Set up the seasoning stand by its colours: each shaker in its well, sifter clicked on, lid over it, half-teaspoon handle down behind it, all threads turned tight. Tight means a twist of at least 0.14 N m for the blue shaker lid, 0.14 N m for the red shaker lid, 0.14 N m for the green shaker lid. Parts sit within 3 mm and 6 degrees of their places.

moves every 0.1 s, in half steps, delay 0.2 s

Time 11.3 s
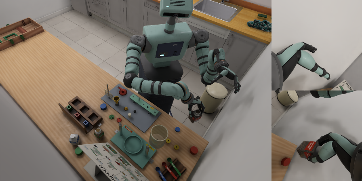C552 R594697363522585452591499542041t513511605i518564605m503564605e505680407 L610642367444513418419511557081t513510603i518411604m503411605e635708439

B498479525
B499489513
hold
hold
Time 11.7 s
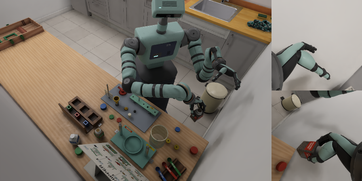C552 R597697364527585455586499550041t513511605i518564605m503564605e504680399 L612642370453513413413511549081t513510603i518411604m503411605e629708445

hold
hold
hold
R488496504500506500500
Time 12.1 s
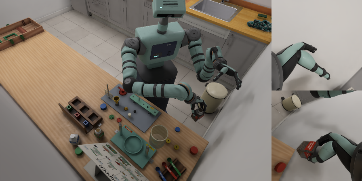C552 R598697365527585454586500550041t513511605i518564605m503564605e503680398 L614642371453513413413511549081t513510603i518411604m503411605e629708446

R480498508500514500500
R468500510500518500500
R454502514500518500500
R436502516500516500500
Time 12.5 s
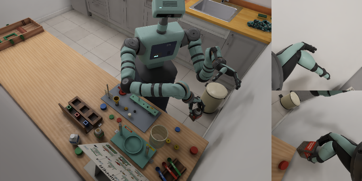C552 R594698365524585453590500544041t513511605i518564605m503564605e501681398 L613642370453513413413511549081t513510603i518411604m503411605e629708446

R420504517500516500500
R406504519500518500500
R396506523502518500500
R394506523502518500500m501490497
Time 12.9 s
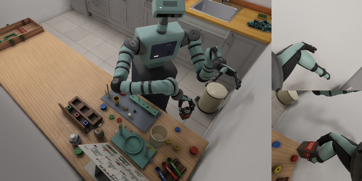C552 R579699368518585450595499532041t513511605i518564605m503564605e486683400 L613642370453513413413511549081t513510603i518411604m503411605e629708446

R394506523500518502500
R396506523500518502500
R396506523502518502500
R394508521502518502500
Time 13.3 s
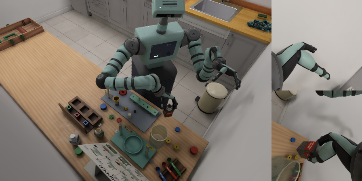C552 R555701373511584447598499519041t513511605i518564605m504564605e464684408 L613642370453513413413511549081t513510603i518411604m503411605e629708446

R394508521500518500500
R394508521500518500500
R398506521502518502500e425438593
R416504519502514502500
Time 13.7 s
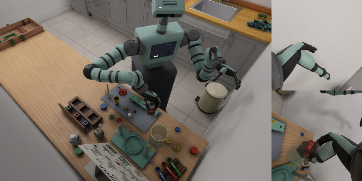C552 R532703377504585447600499505041t513511605i518564605m504564605e444680423 L613642370453513413413511549081t513510603i518411604m503411605e629708446

R434504516500510502500
R446504512500510502500e480442558
R444504514500510500500e476496556
R424506517500512500500e464572566
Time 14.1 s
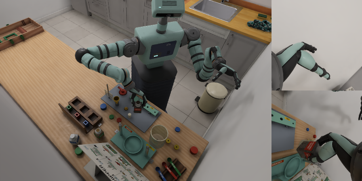C552 R514705381498585447600499495041t513511605i518564605m504564605e432666442 L613642371453513413413511549081t513510603i518411604m503411605e629708446

R398508521500518502500
R388510523500520502500
R390510523500520502500
R394510523500520502500
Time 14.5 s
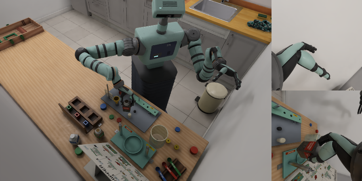C552 R496707384493585448599499485041t513511605i518564605m504564605e425676457 L613642370453513413413511549081t513510603i518411604m503411605e629708445

R398512523500520502500t502522496i500488498
R398514523502518502500e499524574
R396516521502518502500e501514570
R394518521500520500500
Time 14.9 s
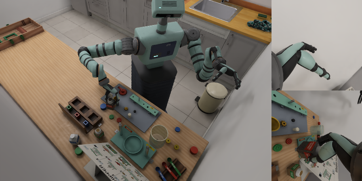C552 R472710389485585449596499471041t513511605i518564605m504564605e423689476 L613642370453513413413511549081t513510603i518411604m503411605e629708445

R396520523500520500500
R398522523500518502500
R400524521500518502500
R406530519502518500500
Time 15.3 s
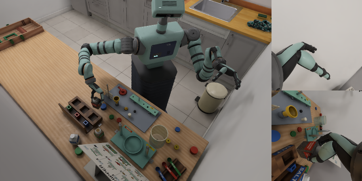C552 R449714393479585451591499458041t513511605i518564606m504564605e424692490 L613642370453513413413511549081t513510603i518411604m503411605e629708446

R416536517502518500500
R436544516500520502500
R458546512500520502500
R480540506500518500500
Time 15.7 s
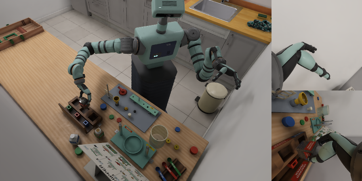C552 R429722397472585455584499446041t513511605i518564606m504564605e426695498 L613642370453513413413511549081t513510603i518411604m503411605e629708446

R496530504500514500500
R502516502500508500500
R502506502500504500500
hold
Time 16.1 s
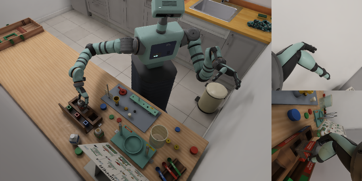C552 R424730398467585459578500437041t513511605i518564606m504564605e428700500 L613642370453513413413511549081t513510603i518411604m503411605e629708446

hold
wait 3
R504496502
hold
hold
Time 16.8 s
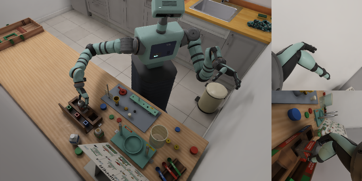C552 R424731398467585459577500436041t513511605i518564606m504564605e428700500 L613642370453513413413511549081t513510603i518411604m503411605e629708446

R506498506498500502500
R508502508498500504500
R506506506
R502510502
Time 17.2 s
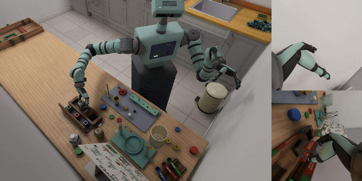C552 R425731398466585459577500436041t513511605i518564606m504564605e429701501 L613642370453513413413511549081t513510603i518411604m503411605e629708446

R502512502
R502514502
R502518502
R502520504
